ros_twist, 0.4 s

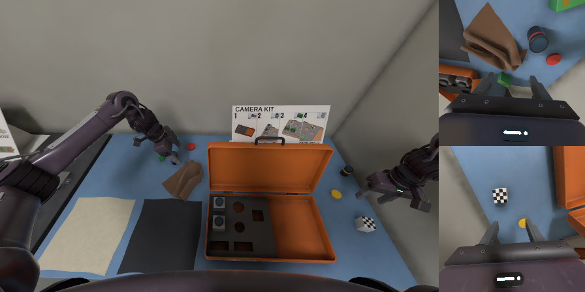R 360 -530 123, 0 0 -100, 26 97 0, 58. L 554 169 129, 4 -42 -91, 100 9 0, 78. Base. Head 0 49. Camera 134 -2 661, 66 0 -75, 0 -100 0

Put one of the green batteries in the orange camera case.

right_twist: {linear: {x: 0.000, y: 0.000, z: 0.000}, angular: {x: 0.00, y: 0.00, z: 0.00}}
right_gripper: {position: 0.058}
left_twist: {linear: {x: 0.034, y: -0.038, z: -0.012}, angular: {x: 0.00, y: -0.01, z: -0.64}}
left_gripper: {position: 0.078}
cmd_vel: {linear: {x: 0.000, y: 0.000}, angular: {z: 0.000}}
head: {pan: 0.00, tilt: 0.00}
